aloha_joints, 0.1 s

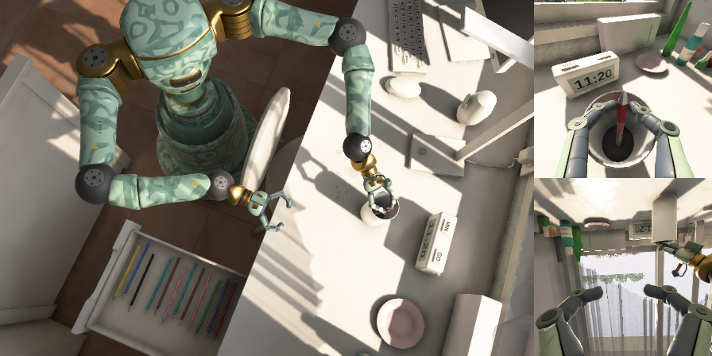R joints 105 29 -104 101 8 -31 1, 549 56 305, 75 62 -24, -64 77 0, 35, tips 0 -23 84, 0 23 84. L joints 110 50 -116 81 -147 31 -11, 634 285 254, 89 7 -46, 8 -100 0, 9, tips 0 10 96, 0 -10 96. Torso joints 225. Camera 657 -57 1189, -23 12 -97, 46 89 0
[1.914, 0.879, -2.031, 1.417, -2.568, 0.549, -0.186, 0.11, 0.000, 0.010, 0.096, 0.000, -0.010, 0.096, 1.825, 0.501, -1.814, 1.760, 0.142, -0.538, 0.016, 0.42, 0.000, -0.023, 0.084, 0.000, 0.023, 0.084, 0.225]

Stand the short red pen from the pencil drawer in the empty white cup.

[1.939, 0.891, -2.037, 1.437, -2.542, 0.559, -0.208, 0.17, 0.000, 0.015, 0.096, 0.000, -0.016, 0.096, 1.826, 0.501, -1.814, 1.761, 0.142, -0.539, 0.016, 0.42, 0.000, -0.023, 0.084, 0.000, 0.024, 0.084, 0.225]
